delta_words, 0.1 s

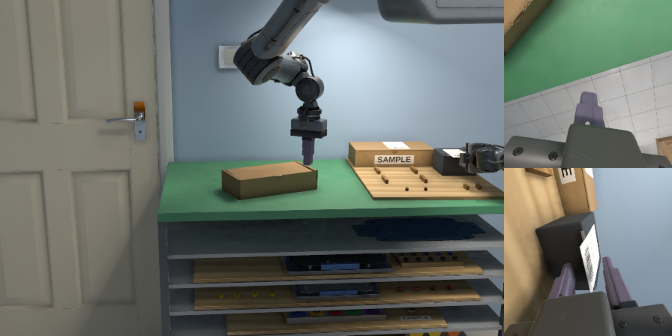R 713 503 2061, -3 19 98, -1 -98 19, 40. L 163 447 1782, 0 100 0, 90 0 -43, 0. Base. Camera 1442, 0 25 97, 100 0 0

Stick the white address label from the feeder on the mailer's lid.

R right 0 tipaway 0 close 40
